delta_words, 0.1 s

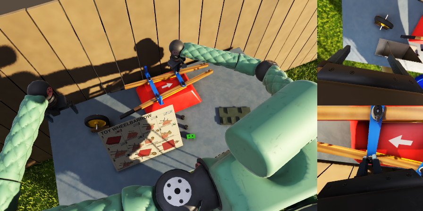R 31 1144 913, 0 100 0, -74 0 -67, 15. L -519 899 482, 0 100 0, 94 0 35, 110. Base. Camera 1303, -7 87 50, 100 8 0

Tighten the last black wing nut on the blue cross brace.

R left 1 away 1 cw 24 close 15 L right 0 tipaway 0 B500500500
